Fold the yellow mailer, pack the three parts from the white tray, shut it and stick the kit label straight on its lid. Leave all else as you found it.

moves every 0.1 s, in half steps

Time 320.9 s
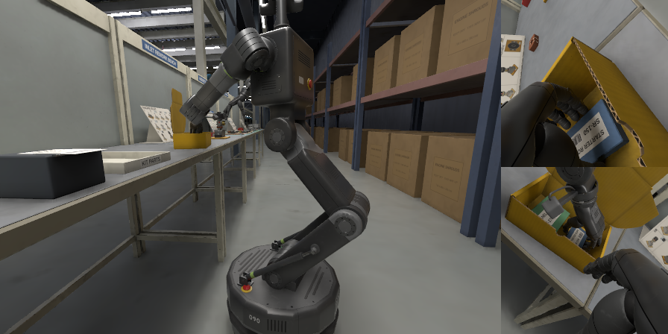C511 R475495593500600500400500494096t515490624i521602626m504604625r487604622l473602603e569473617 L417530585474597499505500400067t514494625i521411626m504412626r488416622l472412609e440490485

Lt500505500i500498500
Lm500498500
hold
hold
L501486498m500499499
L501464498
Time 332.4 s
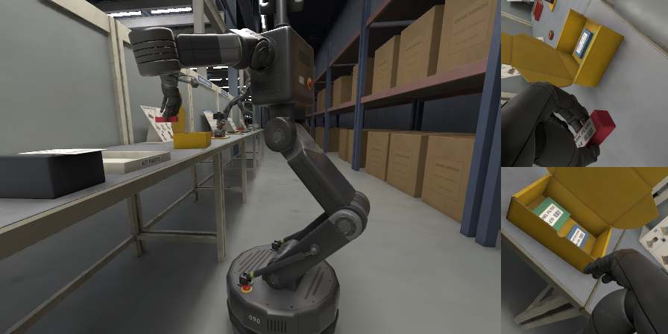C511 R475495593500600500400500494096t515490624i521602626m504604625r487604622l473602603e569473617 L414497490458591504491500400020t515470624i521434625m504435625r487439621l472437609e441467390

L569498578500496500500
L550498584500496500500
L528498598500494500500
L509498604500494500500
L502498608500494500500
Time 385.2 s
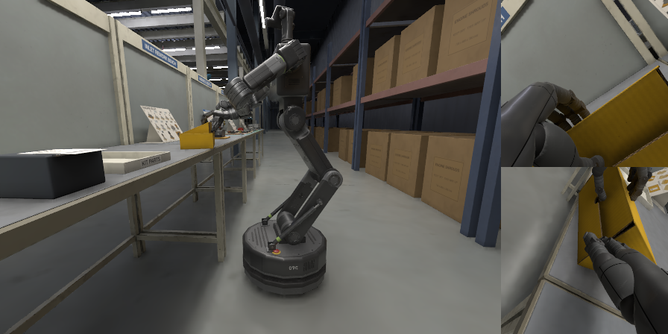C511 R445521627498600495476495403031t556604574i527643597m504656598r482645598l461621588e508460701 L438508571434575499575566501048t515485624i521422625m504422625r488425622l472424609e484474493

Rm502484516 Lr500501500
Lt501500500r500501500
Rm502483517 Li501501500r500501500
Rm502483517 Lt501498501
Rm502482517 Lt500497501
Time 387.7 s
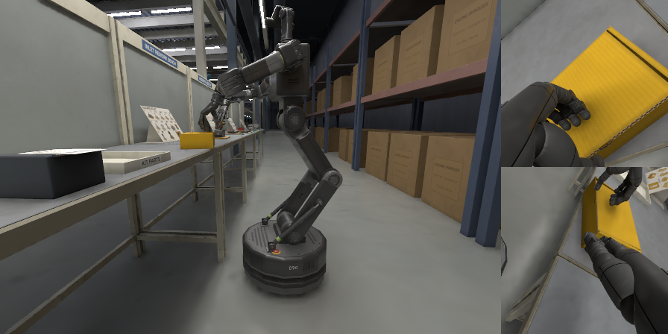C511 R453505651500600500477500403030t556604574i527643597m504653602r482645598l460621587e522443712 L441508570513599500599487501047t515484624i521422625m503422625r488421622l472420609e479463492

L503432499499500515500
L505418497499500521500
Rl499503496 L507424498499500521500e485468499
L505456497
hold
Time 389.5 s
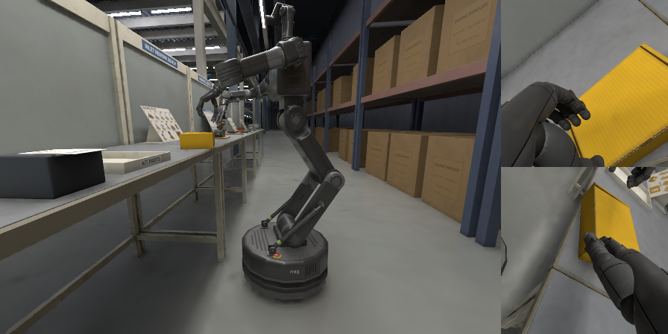C511 R451505638500600499478499402030t556604574i527643597m504653602r482645598l461621588e519444700 L441493557500600499600500502047t515484624i521422625m504422625r488421622l472420609e477457478

B507557510
B507563511
B507566511
B508568511
B508569511
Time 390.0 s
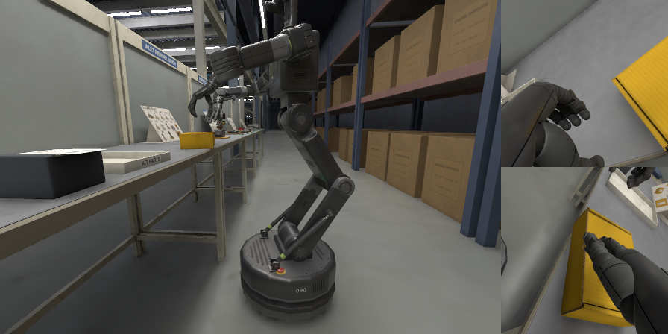C511 R447505601500600500482500402030t556604574i527643597m504653602r482645598l461621588e512443666 L440493519500600500600500506047t515484624i521422625m503422625r488421622l472420609e478457443

B508568511
B507565511
B507559510
B506553509
B505544507
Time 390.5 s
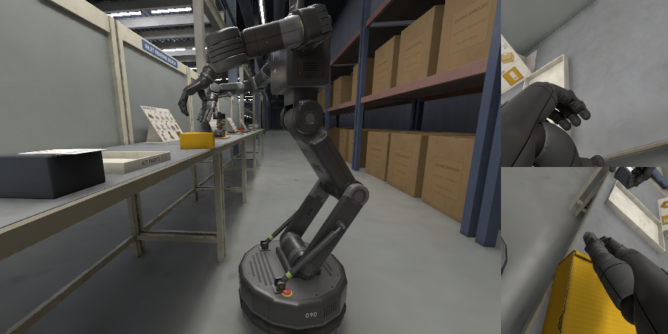C511 R444505564500600500485500401030t556604574i527643597m504653602r482645598l461621588e507443631 L440493482500600500600500510047t515484624i521422625m503422625r488421622l472420609e481457408

B504534506
B503524504
B502513502
hold
hold
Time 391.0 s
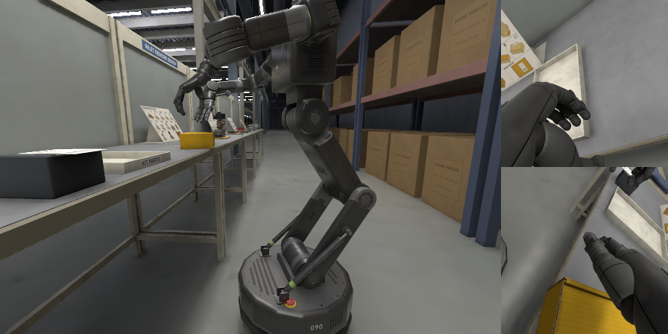C511 R444505551500600500487500401030t556604574i527643597m504653602r482645598l461621588e506443620 L440493469500600500599500511047t515484624i521422625m503422625r488421622l472420609e482457396

hold
hold
hold
hold
hold
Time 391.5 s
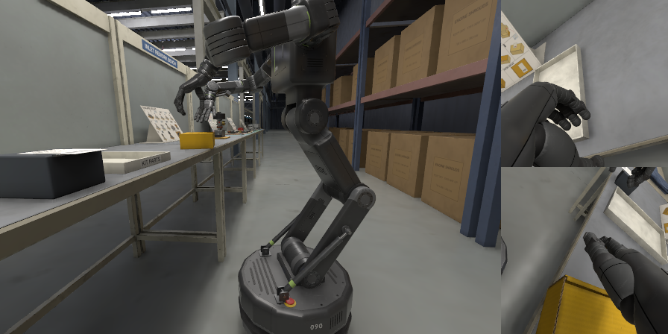C511 R444505552500600500487500401030t556604574i527643597m504653602r482645598l461621588e506443620 L440493470500600500599500511047t515484624i521422625m503422625r488421622l472420609e483457396

hold
hold
Le505516504
Le515546513
Le522568522
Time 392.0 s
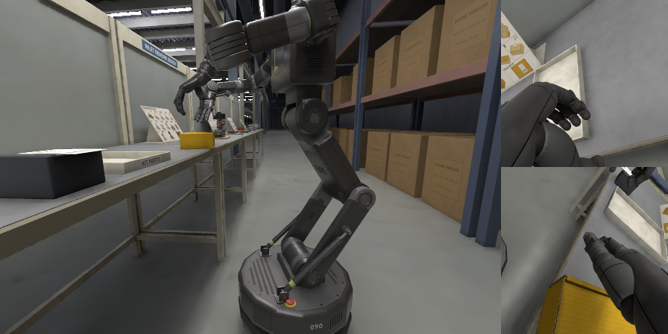C511 R444505553500600500487500401030t556604574i527643597m504653602r482645598l461621588e506443620 L440493471500600500599500511047t515484624i521422625m503422625r488421622l472420609e484461397

Le526574530
Le526572536
Le529568539
Le530566544
Le530560548
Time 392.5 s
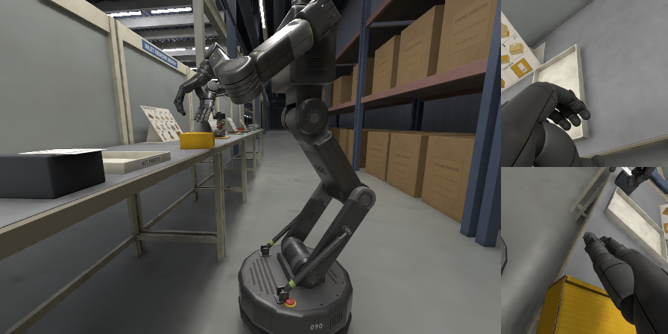C511 R444505553500600500487500401030t556604574i527643597m504653602r482645598l461621588e506443620 L440493471500600500599500511047t515484624i521422625m503422625r488421622l472420609e491479406

L502500482501500504500t500495500i500505500m500504500r500505500l500505500e536552525
L503500442501504515500e552532465
L503504402500506525500t500495500i500505500m500504500r500505500l500505500
L505504386499506529500t500496500i500505500m500504500r500506500l500505500
L507504386501506530500t500496500i500504500m500504500
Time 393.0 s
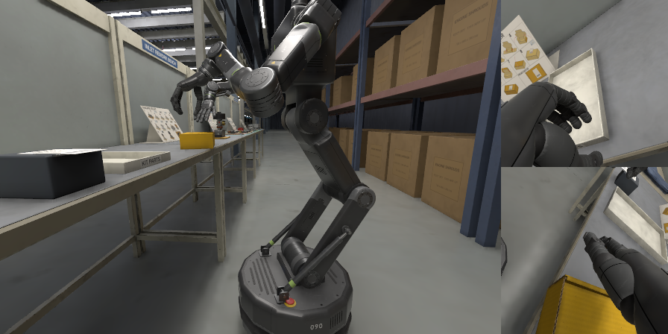C511 R444505552500600500487500401030t556604574i527643597m504653602r482645598l461621587e506443620 L440494454486599500599514508037t515479624i521428625m504427625r488427622l472426609e506486395

L505504390501506528500t500499500i500501500m501500500
Rl500499500 L503506391501506528500t501490498i499505499m501502500e611466396
L503506391501506530500t500499500i500501500m500499500e613452403
R501498498 L502506387501506530500t500492498i500505499m500503499e618440411
Rl499504495 L503506389501506528500t499503501i500499501m500500501e611434427
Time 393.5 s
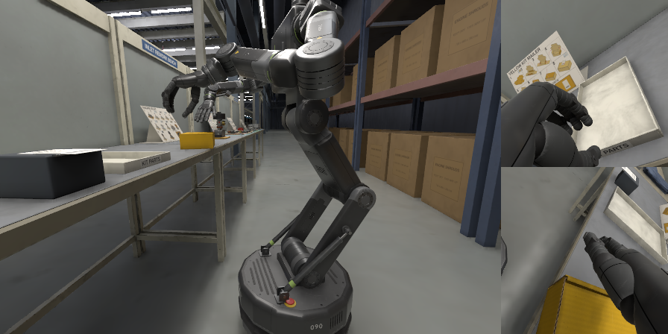C511 R444506553500600499487499401030t556604574i527643597m504653602r482645598l461618591e506443620 L440495426461592502592539502027t515473624i521432625m504429625r488431622l472428609e535477369

Rl499504495 L501504389501506530500i500499500m500502500e602428441
Rl499504495 L501506389501506530500t500504501m500501501
L501506389501506530500i500499500
L501506391501506528500
L501510395501508528500
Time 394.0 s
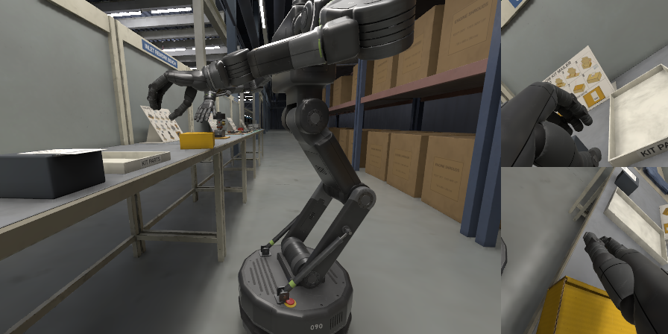C511 R444505552500600499487500401030t556604574i527643597m504653602r482645598l461620589e506443620 L440496398439579505579561498029t515475624i521431625m504431626r488431622l472428609e558463359

L500516392500506525500
L503526391501504523500
L500532394500504519500
L499538396501504517500
L498538398501502515500
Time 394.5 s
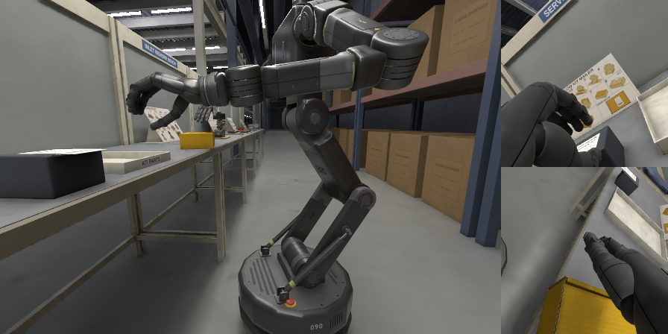C511 R444505552500600500487500401030t556604574i527643597m504653602r482645598l461620588e506443620 L440502370426566508566575494029t515475624i521431625m504431626r488431622l472428609e567476369

L498542398501502515500
L498540398499502515500
L498534413499502515500
L500518449
hold
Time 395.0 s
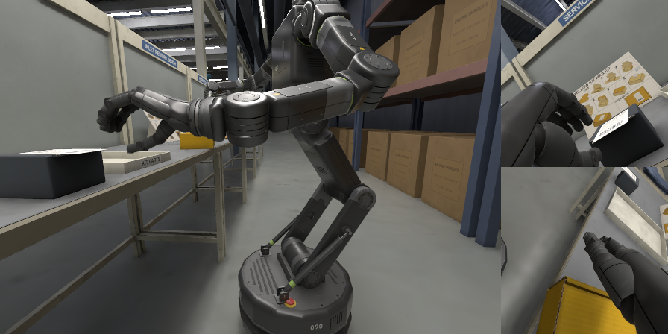C511 R444505552500600500487500401030t556604574i527643597m504653602r482645598l461621588e506443620 L440511348418557510557582493029t515475624i521431625m504431626r488431622l472428609e557485374

hold
L499498502
L497500501
L472514509
L440530522
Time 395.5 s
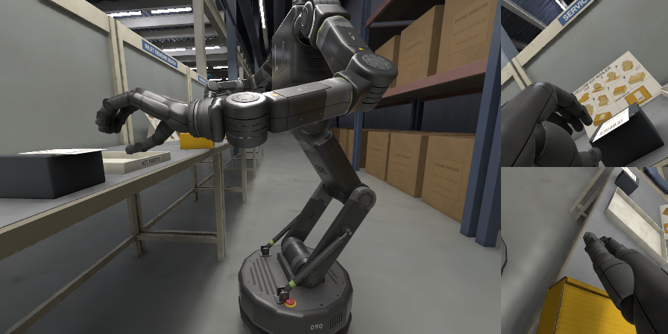C511 R444505552500600500487500401030t556604574i527643597m504653602r482645598l461621588e506443620 L438512349419557510557582493029t515475624i521431625m504431626r488431622l472428609e555485375

L427530524
L432522519
L446510511
L453504509
L471500505500500500500
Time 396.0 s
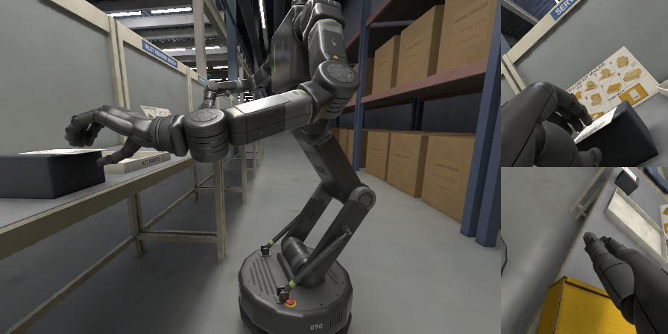C511 R444505552500600500487500401030t556604574i527643597m504653602r482645598l461621588e506443620 L422517353419557510557582493029t515475624i521431625m504431626r488431622l472428609e539488378

L489500503
hold
hold
Lt500498500i500502500m500502500r500502500l500502500
Lt500495500i500505500m500506500r500506500l500505500
Li500505500l500505500
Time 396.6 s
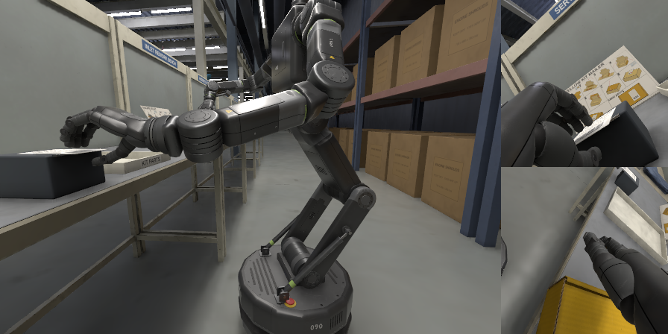C511 R444505552500600500487500401030t556604574i527643597m504653602r482645598l461621588e506443620 L420517353419557510557582493025t515474624i521433625m504433626r488433622l472430609e537488378

Lt500495500i500505500m500506500r500506500l501505500
Lt500496500i500505500m500506500r500506500l501505500
Lt500496500i500505500m500506500r500506500l500505500
Lt500496500i500506500m500506500r500506500l500505500
Lt500496500i500506500m500501499r500506500l500505500
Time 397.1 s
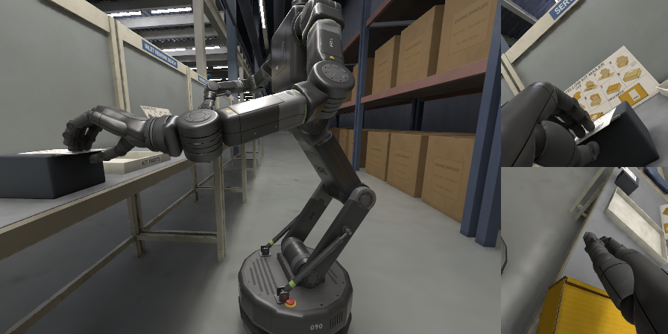C511 R444505552500600500487500401030t556604574i527643597m504653602r482645598l461621588e506443620 L420517353419557510557582493011t515467624i521441626m504441626r488442622l472438609e538488378

Lt500496500i500506500r500506500l500505500
Rl500499500 Lt500495500i500501500m500500499r500505500l500505500
Lt500495500r500501499l500505500
Lt500495500i500500499l500504500
Rl499504495 Lt500494499
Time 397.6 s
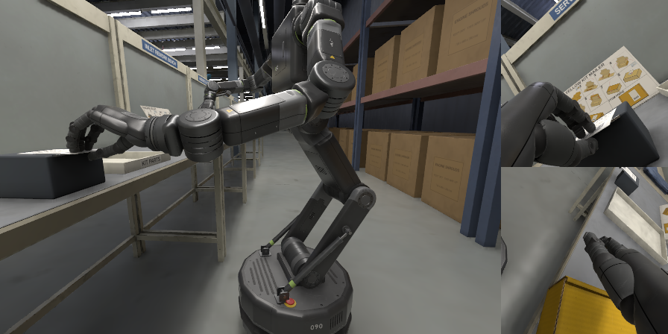C511 R444505552500600500487500401030t556604574i527643597m504653602r482645598l461618591e506443620 L421517353419557510557582493005t515462625i521442626m504442625r487445622l472446609e538488378

Lt500496498i500506498m500501499r500502499
Rl499504495 Lt500493497i499508498m500502499
hold
Lr501502499
Li500506498
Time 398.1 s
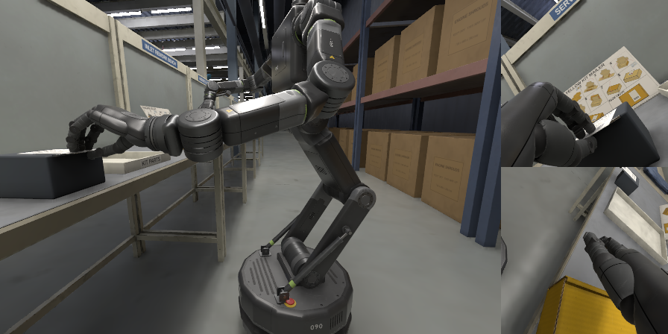C511 R444505552500600500487500401030t556604574i527643597m504653602r482645598l461620588e506443620 L420516353418557510557582493002t515460624i521444626m504443625r487446622l472447609e538488378

Lt501493498i500507498
Lt501492497m500502499
Rt501500501i500499501l500500499 Lt501491497i499508497
Rt516486509i498493508m500496504r500499501 Lt501490497
Rt522459526i496480518m500486512r501491508l501501499 Lt501491497
Rt506429543i495471522m500471519r503485513l504496504 Lm500502499
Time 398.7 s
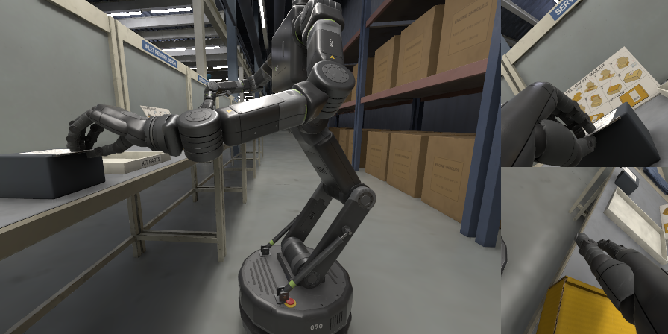C511 R444505552500600500487500401037t570591583i525636605m504648607r483643600l461619590e506443620 L420516353418557510556582493001t515459624i521444626m504443624r488446621l472447609e538488378

Rt466411543i496472518m500461518r504471520l507493507 Lm500503499
Rt445422526m500470511r504474516l508490509
Ri499490504m500483504r502479510l506494505
Rt476475497m500493501r501489504l504494504
Rt487490497i500498501l502496503
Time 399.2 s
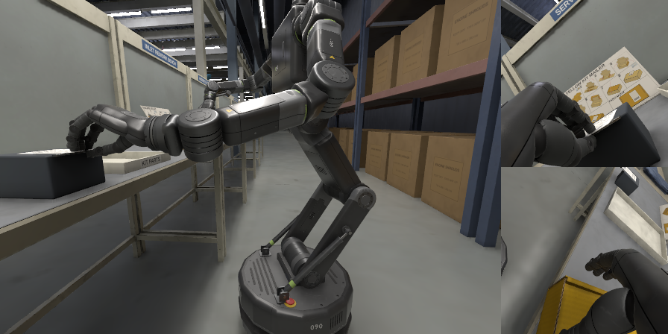C511 R444505552500600500487500401096t525494625i521607623m504609625r487610621l470608599e506443620 L420516353418557510556582493000t515459623i520444626m504443624r488446621l472447609e538488378

hold
hold
Rt498500500
hold
Rt500509502i500496501m500496500r500496500l500497502 L501500498
Rt500512501i500491501m500490500r500490500l500493504 L505486497
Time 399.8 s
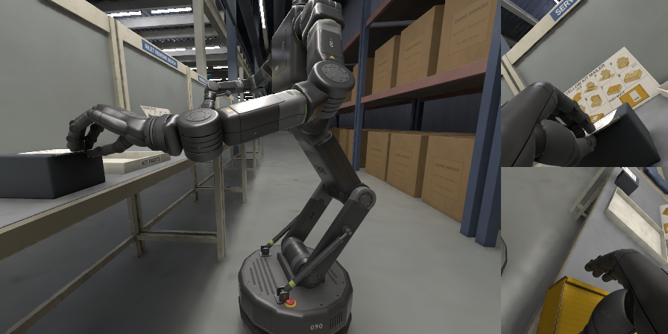C511 R444505552500600500487500401096t515488623i521606624m504607625r487607622l472605602e506443620 L420516353418557510556582493000t515459623i520444626m504443624r488446621l472447609e538488378

Rt500512501i500487501m500488500r500488500l501491505 L511470497
Rt500512500i500487500m500488500r500489500l501491504 L520454496t501494498i500508497
Rt500512500i500488500m500488500r500488500l501490504 L529444495
Rt500512500i500488500m500488500r500488500l500492502 L535434495e551476475
Rt500512500i500488500m500488500r500488500l500490501 L540426494m500502499e556470470
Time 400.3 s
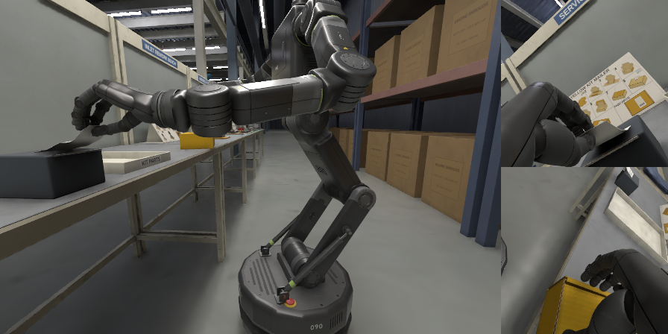C511 R444505552500600500487500401066t515507624i521587625m504589625r487589622l473591608e506443620 L425507352419557510557582493000t515457623i521446625m504444624r488447621l472447609e547484373

Rt500511500i500488500m500488500r500488500l500488500 L542412495
R495498496t500510500i500488500m500488500r500488500l500488500 L535412508
R483492488t500509500i500488500m500488500r500488500l500488500 L516436546500498500500
R469490479500502500500t500509500i500495500m500489500r500489500l500489500 L495474583500496500500
R458490473t500504500i500495500m500495500r500494500l500495500 L480492605500496500500
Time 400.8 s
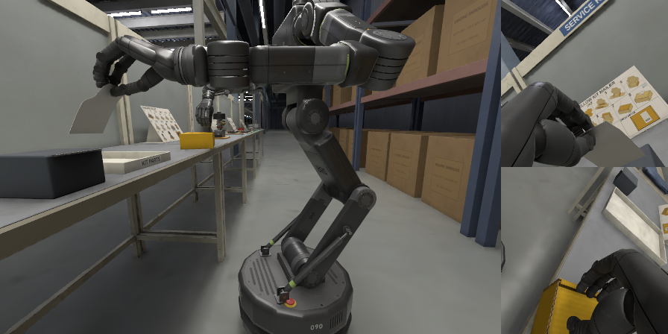C511 R441504550500600500486500401029t515524625i521568625m504568626r487569622l473571609e503446618 L432489360419558509557582494000t515457623i521446625m504444624r488447621l472447609e560476367

R455488470500504500500t500503500i500497500m500496500r500497500l500496500 L475496612500496500500
R458488469i500498500m500499500 L475498612499494502500
R460486470t500508498i500496499m500497499 L478500611499494502500
R460486470500502500500t500502500i500499500m499500500 L479500613500494500500
R459486471500504500500t500501500 L479498613500494500500
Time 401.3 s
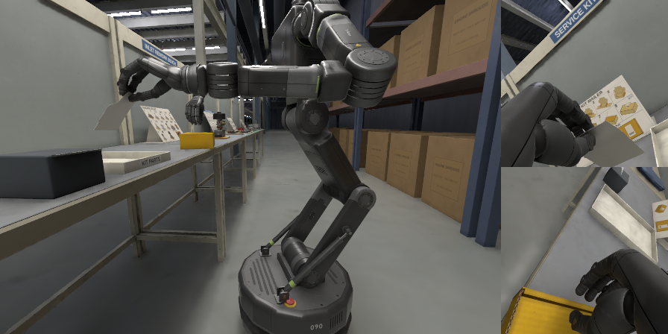C511 R430501542500600500484500401018t515531624i521563625m504564625r487566622l472567609e493452612 L426488389418557504557582497000t515457623i521446625m504444624r488447621l472447609e556484373

R460486470m500501500 L477498613500494500500e459536535
R460486470501504503500 L478498611500496500500e453538539
R460488470 L478498611500496500500e452542549
R460488470 L480500611502494501500e450546561
R460486470500502500500 L479498613502494501500e448546573
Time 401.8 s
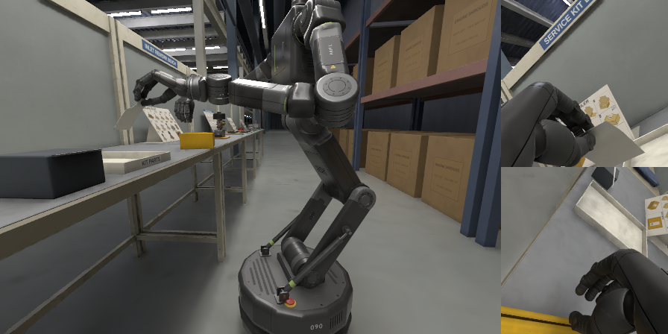C511 R420499535500600500482500402021t515529624i521564625m504565625r487566622l472567609e483455603 L420488415418558500558582499000t515457623i521446625m504444624r488447621l472447609e543495385

R460486470500504500500 L480498611500494500500e449546582
R460484470 L478498611500494500500e451542591
R460484468499502502500 L478498611500494500500
R462486468500502500500 L480498611500496500500t501495498m501503498
R460486468500504500500 L480500611500496500500e455520597
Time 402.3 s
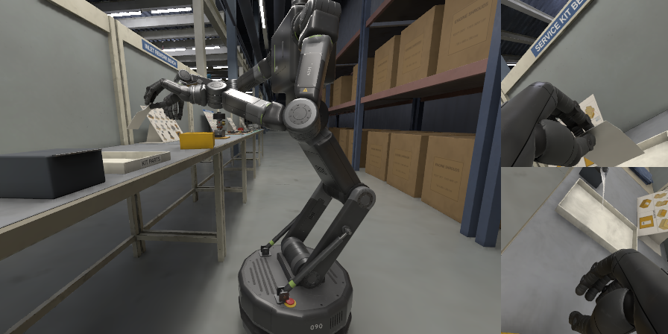C511 R409495527500600500480500402021t515529624i521564625m504565625r487566622l472567609e474455594 L414488444418558496557582503000t515457623i521446625m504444624r488447621l472447609e531505409

R461486470 L480498609500494500500e444502572
R460486468501502503500 L480496611500494500500e435490561
R460484468501502503500 L480498609500494500500e442490571
R466486470 L484500598500496500500e459494579
R483490482500502500500 L493498559
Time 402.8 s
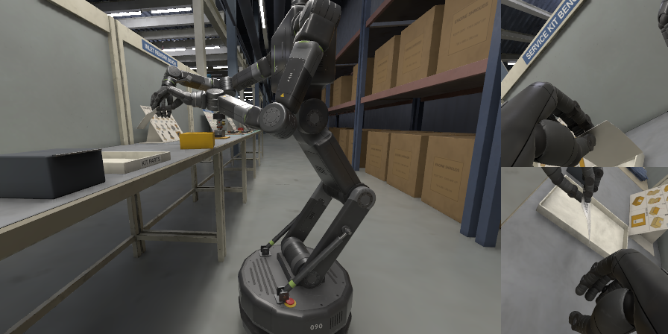C511 R398492519500600500477500403021t515529624i521564625m504565625r487566622l472567609e465454583 L408489475419558491557582506000t515458623i521446625m505445623r488447621l472447609e517504429

R498494493
L503498497502500501500
hold
hold
hold
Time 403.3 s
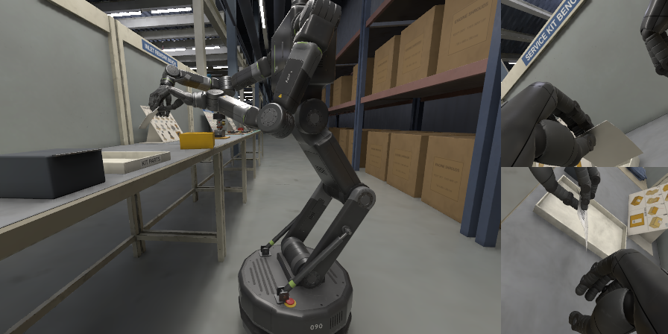C511 R397492518500600500477500403021t515529624i521564625m504565625r487566622l472567609e465453582 L407489477419557491557582506000t515458623i521446625m505445623r488447621l472447609e517504431

B499497500
B496491500
B493482500
B489472500
B486464500
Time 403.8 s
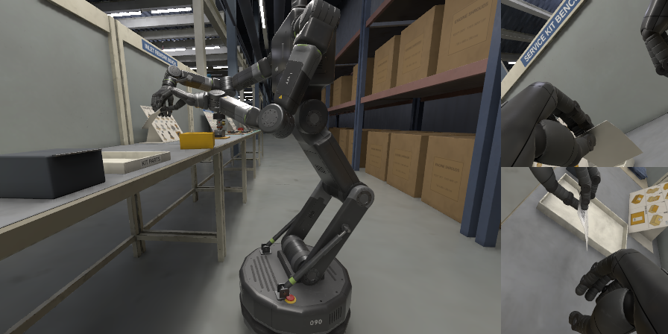C511 R399492522500600501477501403021t515529624i521564625m504565625r487566622l472567609e467453589 L408489481419558492557582507000t515458623i521446625m505445623r488447621l472447609e518504438

B482457500
B480451500
B478446500
B478443500
B476440500
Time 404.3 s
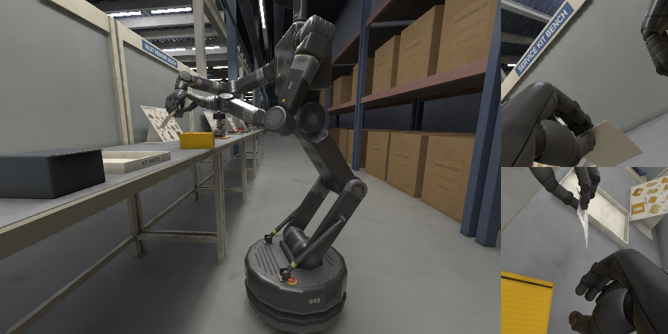C511 R406492552500600500477500403021t515529624i521564625m504565625r487566622l472567609e473454616 L416489511419557491557582506000t515458623i521446625m505445623r488447621l472447609e525504465

B476438500
B475438500
B476440500
B477444499
B479448499
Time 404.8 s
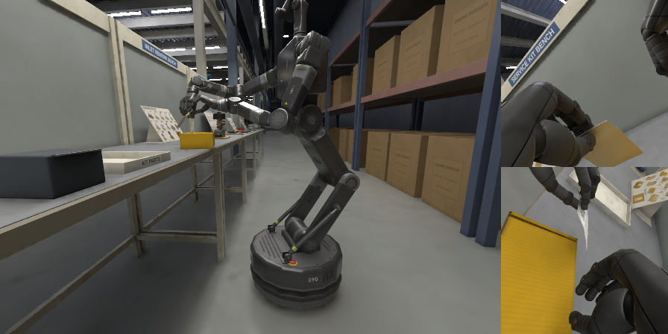C511 R414492586500600500477500403021t515529624i521564625m504565625r487566622l472567609e481454649 L423488545419557491557582506000t515458623i521446625m505445623r488447621l472447609e533504498

B482454500
B484460500
B487468500
B490476500
B494485500
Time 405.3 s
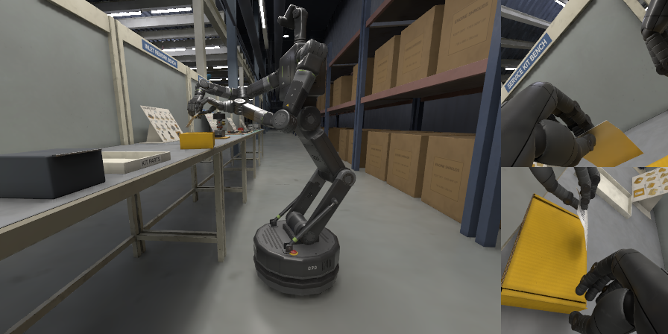C511 R418492606500600500477500403021t515529624i521564625m504565625r487566622l472567609e486453669 L428488565419557491557582506000t515458623i521446625m505445623r488447621l472447609e538504518

hold
hold
hold
R490512467500502500500 L499514510502498501500 B500500500
R484526442 L499528527504498501500
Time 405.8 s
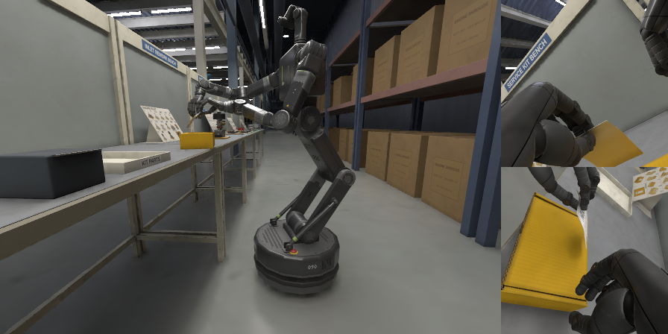C511 R418492606500600500476500403021t515529624i521564625m504565625r487566622l472567609e486454669 L428489565419557491557582507000t515458623i521446625m505445623r488447621l472447609e538504521

R482532428 L502538526506498500500
R485528432 L506538513
R491522434501502503500 L512536502
R497520434 L519532500
R498518436 L523528499
